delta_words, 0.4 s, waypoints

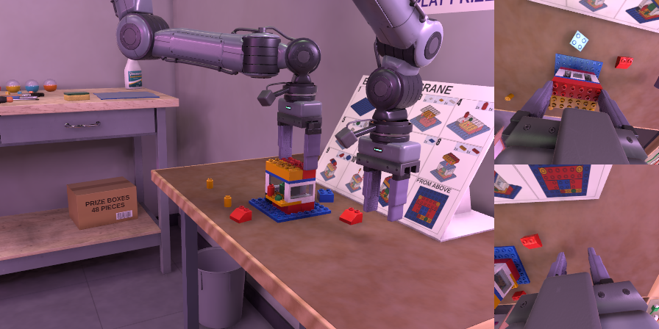R 239 270 742, 0 100 0, 55 0 -83, 43. L 107 225 918, 0 100 0, 44 0 -90, 88. Base. Camera 332, 0 25 97, 100 -1 0

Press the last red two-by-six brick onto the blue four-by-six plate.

R right 0 L right 0 open 6 B500500500
